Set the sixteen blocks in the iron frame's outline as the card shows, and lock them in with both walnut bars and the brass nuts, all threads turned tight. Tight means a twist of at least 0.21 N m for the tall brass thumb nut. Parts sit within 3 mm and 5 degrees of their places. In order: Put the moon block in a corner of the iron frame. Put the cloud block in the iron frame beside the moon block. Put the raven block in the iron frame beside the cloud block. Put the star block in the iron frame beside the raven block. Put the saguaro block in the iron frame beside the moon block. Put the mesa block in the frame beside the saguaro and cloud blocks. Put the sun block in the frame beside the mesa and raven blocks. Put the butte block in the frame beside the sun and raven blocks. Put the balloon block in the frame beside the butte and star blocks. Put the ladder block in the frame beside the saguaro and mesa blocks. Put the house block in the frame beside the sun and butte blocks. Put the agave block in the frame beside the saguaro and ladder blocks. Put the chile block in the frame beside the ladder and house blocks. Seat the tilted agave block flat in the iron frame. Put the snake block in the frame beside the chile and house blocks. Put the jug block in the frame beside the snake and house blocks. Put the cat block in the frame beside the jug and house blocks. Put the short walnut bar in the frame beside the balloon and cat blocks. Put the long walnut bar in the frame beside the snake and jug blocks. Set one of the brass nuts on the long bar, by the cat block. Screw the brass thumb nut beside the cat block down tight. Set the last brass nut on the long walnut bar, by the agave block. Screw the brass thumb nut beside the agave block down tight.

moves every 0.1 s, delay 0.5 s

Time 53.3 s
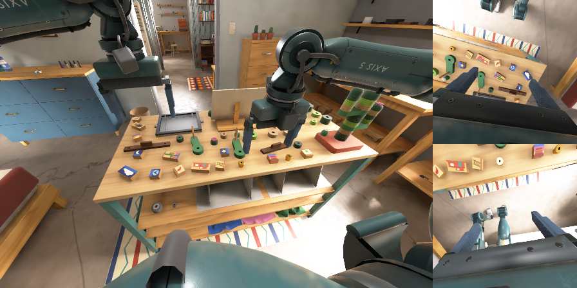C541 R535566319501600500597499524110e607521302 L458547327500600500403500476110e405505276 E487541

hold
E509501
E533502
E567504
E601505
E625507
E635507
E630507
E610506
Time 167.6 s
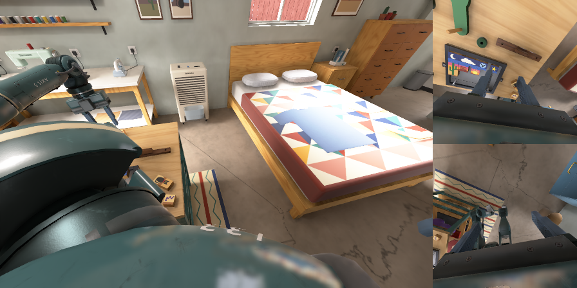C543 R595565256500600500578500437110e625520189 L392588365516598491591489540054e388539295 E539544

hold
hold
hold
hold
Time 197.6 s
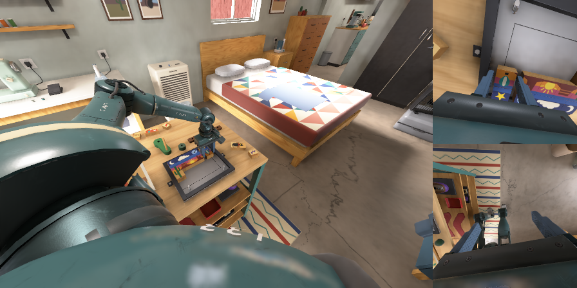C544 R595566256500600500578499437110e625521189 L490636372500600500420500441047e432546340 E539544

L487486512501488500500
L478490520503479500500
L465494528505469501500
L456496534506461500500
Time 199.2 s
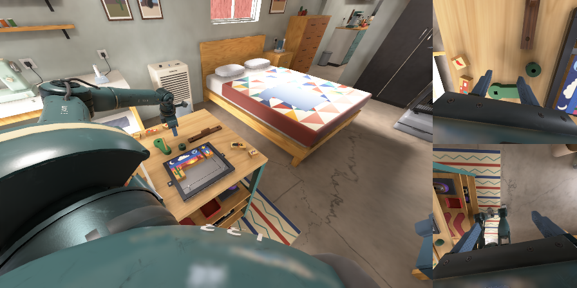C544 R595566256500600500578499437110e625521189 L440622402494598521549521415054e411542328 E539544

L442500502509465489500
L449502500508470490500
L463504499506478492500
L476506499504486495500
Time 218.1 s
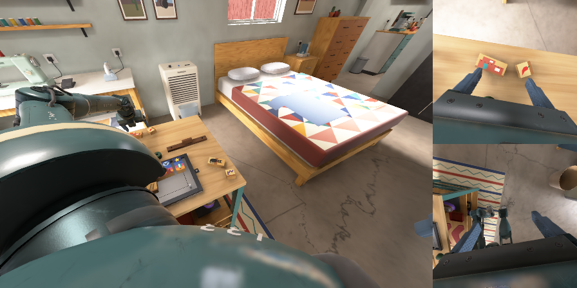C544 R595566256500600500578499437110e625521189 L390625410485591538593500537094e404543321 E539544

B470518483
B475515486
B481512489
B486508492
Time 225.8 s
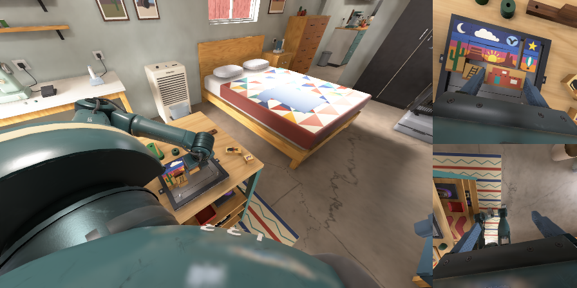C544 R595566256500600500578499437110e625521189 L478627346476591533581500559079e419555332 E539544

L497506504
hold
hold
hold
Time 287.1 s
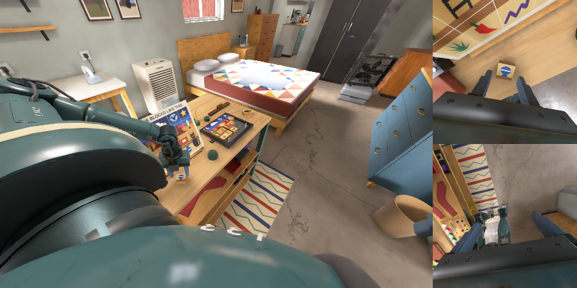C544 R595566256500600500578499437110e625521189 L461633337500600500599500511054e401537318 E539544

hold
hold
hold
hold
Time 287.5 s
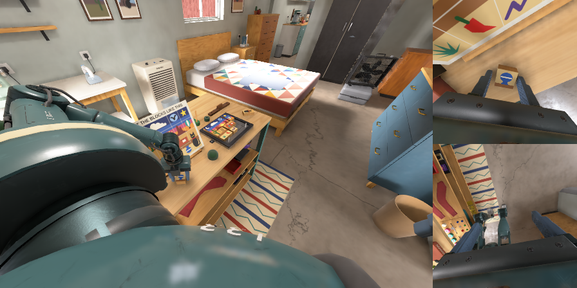C544 R595566256500600500578499437110e625521189 L461640337500600500599500511054e403541320 E539544

L501500501
hold
hold
hold
L500500500500500500475
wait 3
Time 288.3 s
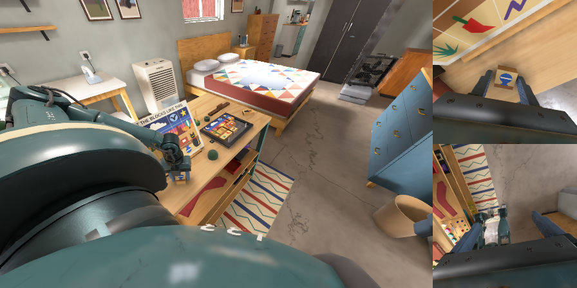C544 R595566256500600500578499437110e625521189 L461640338500600500599500511054e403542320 E539544

hold
hold
L500497500
L500492500
L500485500
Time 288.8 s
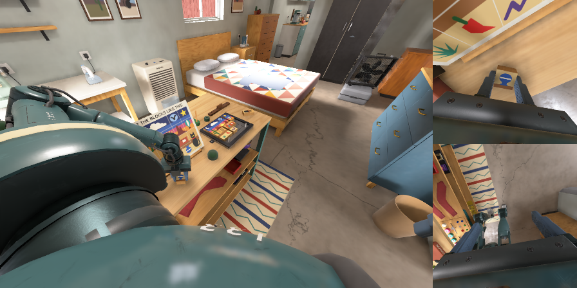C544 R595566256500600500578499437110e625521189 L461640338500600500599500511039e403542320 E539544

L500478500
L500473500
L500472501500502500500
L500476502500508500500
L502483504500516500500
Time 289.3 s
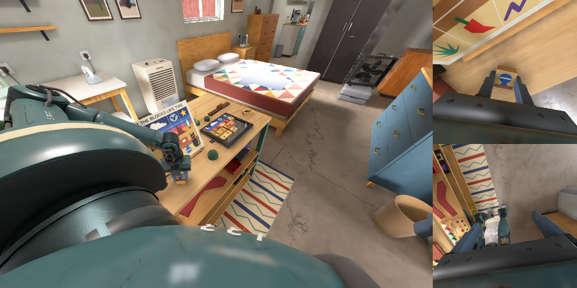C544 R595566256500600500578499437110e625521189 L461639338500600500599500511038e402541319 E539544

L503491506500527500500
L504497509500538500500
L504501510500545500500
L505503511500548500500
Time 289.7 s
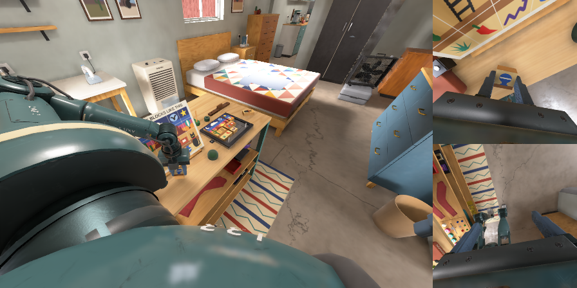C544 R595566256500600500578499437110e625521189 L462630338500600500599500511038e400535317 E539544

L505503511500549500500
L505503511500549500500
L506503511500549499500
L506503511500550499500
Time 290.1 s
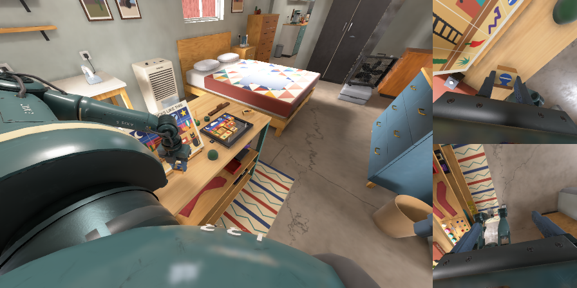C544 R595566256500600500578499437110e625521189 L462623340500600500596500473038e400534316 E539544

L506503511501550499500
L506503511501550500500
L506503510501547500500
L505502509500542500500
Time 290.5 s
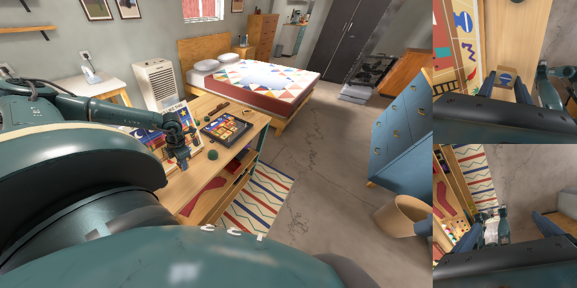C544 R595566256500600500578499437110e625521189 L465624345499600500555500417038e402538319 E539544

L504502507500533500500
L503501505500522500500
L502501503500513500500
hold
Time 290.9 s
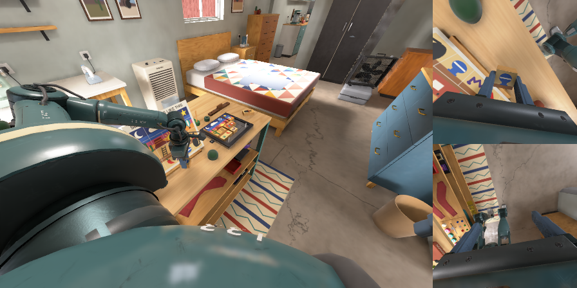C544 R595566256500600500578499437110e625521189 L467626350500600500486500401038e404542321 E539544

hold
hold
B503500500
B509500500
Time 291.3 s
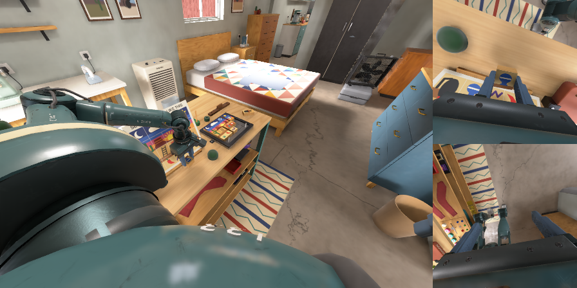C544 R595566256500600500578499437110e625521189 L469627353500600500441500419038e406545322 E539544

B519500500
B530500499
B540500499
B548500499
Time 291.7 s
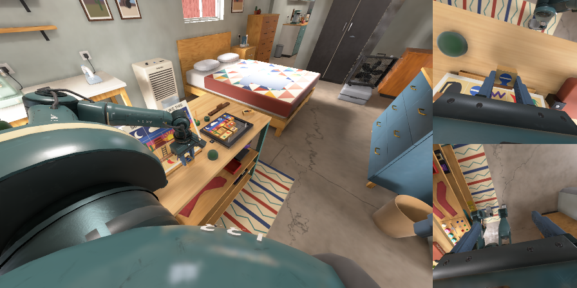C544 R595566256500600500578499437110e625521189 L469627353500600500437500422038e406545323 E539544

B555500499
B560500498
B565500498
B568500498
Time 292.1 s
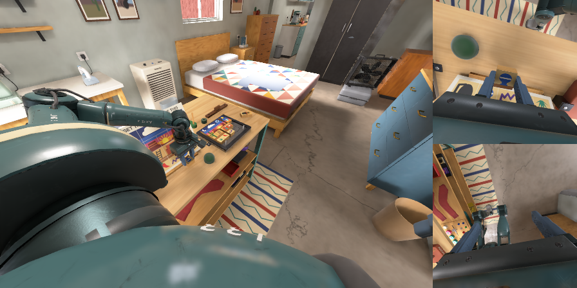C543 R595566256500600500578499437110e624521187 L469627353500600500437500422038e405545321 E540544

B570500499
B569500499
B568500499
B565500498
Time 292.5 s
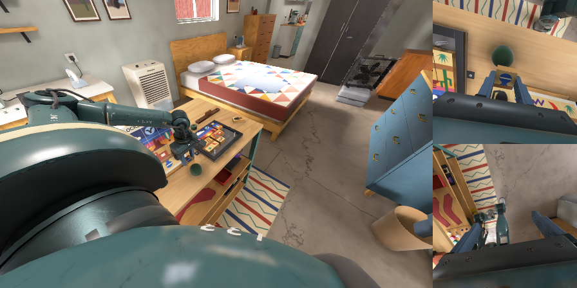C544 R595566256500600500578499437110e623521186 L469627353500600500437500422038e404545320 E539544

B560500498
B554500499
B547500499
B539500499
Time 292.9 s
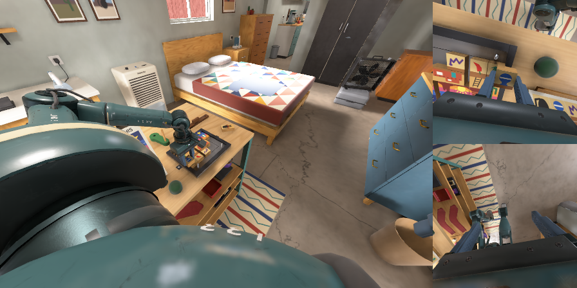C544 R595566256500600500578499437110e622521186 L469627353500600500437500422038e403545320 E539544

B530500499
L499499499 B520500500
B509500500
hold
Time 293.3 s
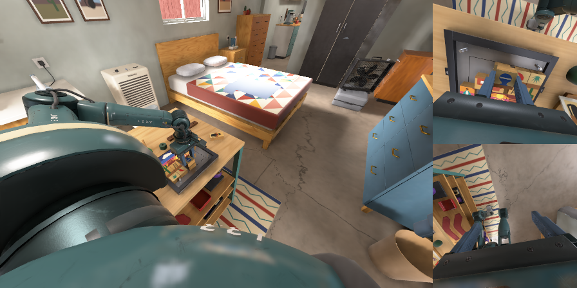C544 R595566256500600499578499437110e623521187 L469627353500600500437500422038e404545321 E539544

hold
hold
hold
hold
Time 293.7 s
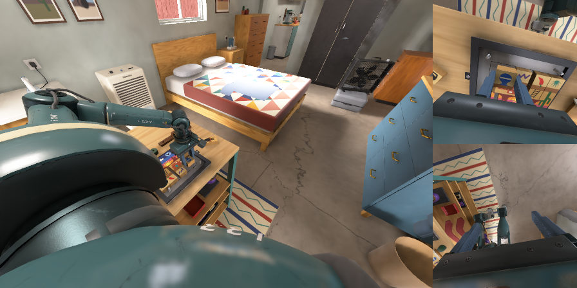C544 R595567256500600499578499437110e624521188 L469627353500600500437499422038e405545322 E539544

hold
hold
hold
hold
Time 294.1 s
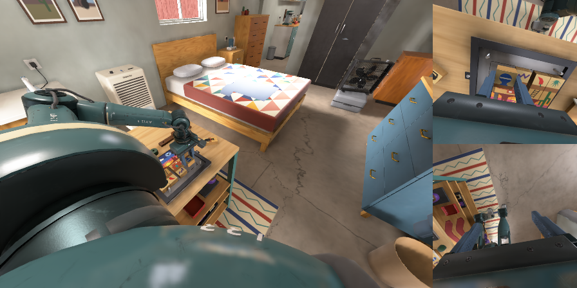C544 R595566256500600500578499437110e625521189 L469627353500600500437500422038e406545323 E539544

hold
hold
L500500499
hold
L499500500
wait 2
L501506504
L501513508
L500518506
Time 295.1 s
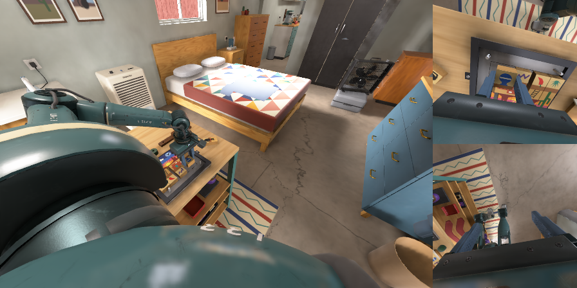C544 R595566256500600500578499437110e625521189 L469627353500600500437500422038e406545323 E539544

L500519503
L500516500
L499512499
L496507496
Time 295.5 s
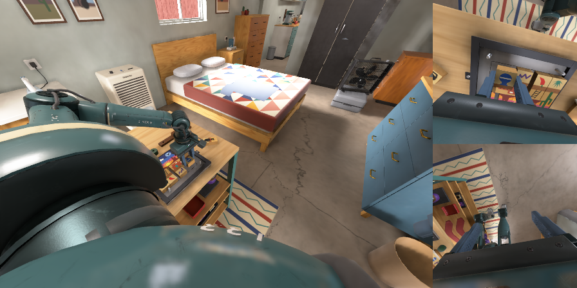C544 R595566256500600500578499437110e625521189 L469628354500600500437500422038e406546323 E539544

L493504493
L492502495
L493503499
hold
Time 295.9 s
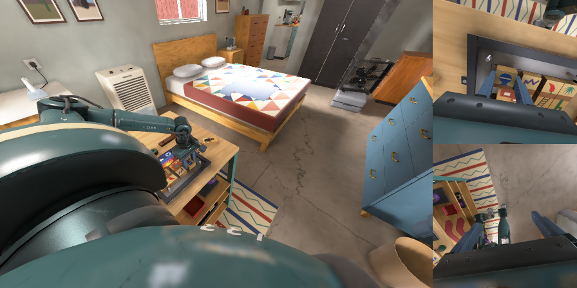C544 R595566256500600500578499437110e625521189 L469636355500600500437500422038e408550324 E539544

L497503501
hold
hold
L498502500500500500510
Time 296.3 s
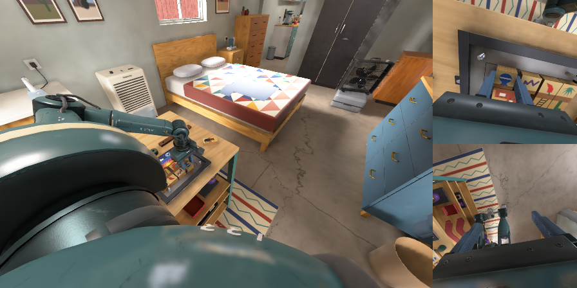C544 R595566256500600500578500437110e625521189 L467637353500600500437500422038e407548323 E539544

L499500500500500500505
L501495500
L502489500
L502484500
L501480501
L501479504500498500500
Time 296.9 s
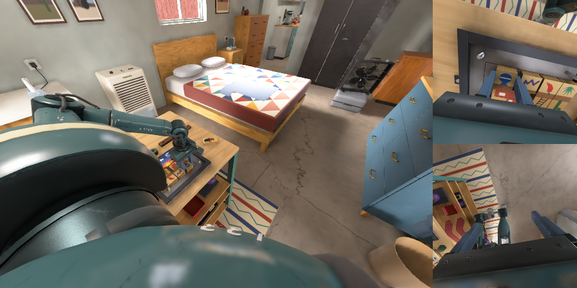C544 R595567256500600500578500437110e625521189 L466637353500600500437500422043e406548323 E539544

L503481507500496500510
L509486518500490500500
L514489531500482500500
L521493544500475500500
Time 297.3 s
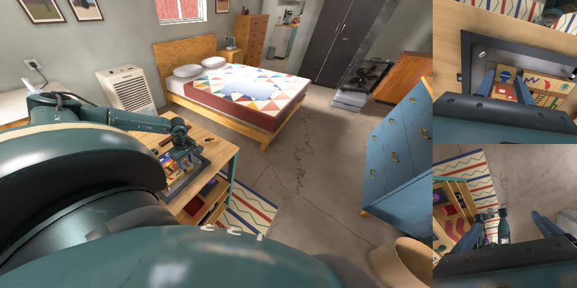C544 R595566256500600500578499437110e625521189 L466634353500600500437500422043e406546323 E539544

L525495552500470500500
L527498556500467500500
L526499556500467500500
L524501550500471501500
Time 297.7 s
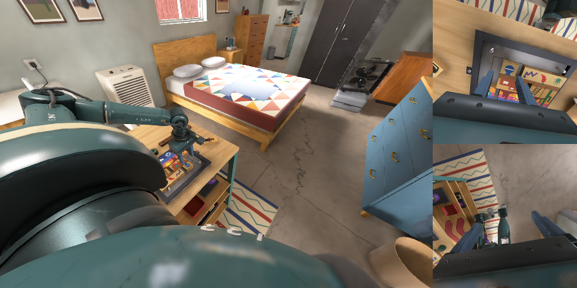C544 R595566256500600500578499437110e625521189 L467626355500600500441500419048e406545323 E539544

L520502543501476501500
L514505531501482500500
L508506520501488500500
L504506510
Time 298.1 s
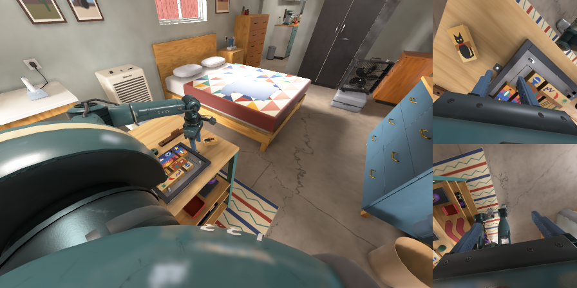C544 R595566256500600500578499437110e625521189 L476623375500600500476500403053e419558331 E539544

L502505504
L500503502501500500500
hold
hold
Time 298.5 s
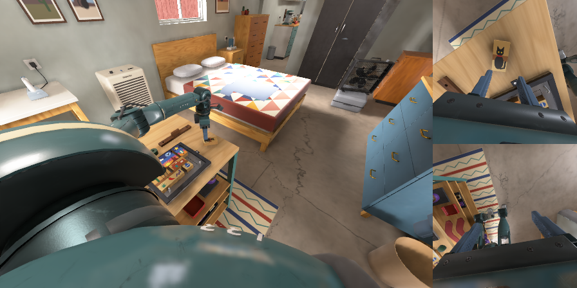C544 R595566256500600500578499437110e625521189 L485623394500600499516499401053e438564338 E539544

hold
L499507501501499500500
L499515502
L499522502
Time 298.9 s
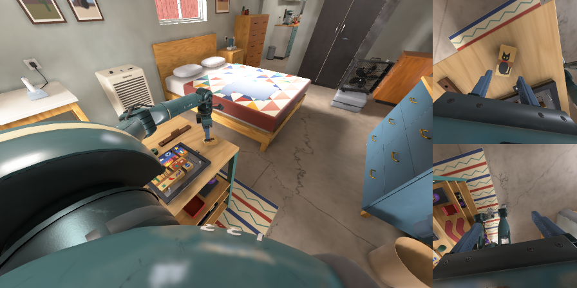C544 R595566256500600500578499437110e625521189 L487626398500600499523499403053e442565339 E539544

L500525501
L500523500
L500517500
L500511500
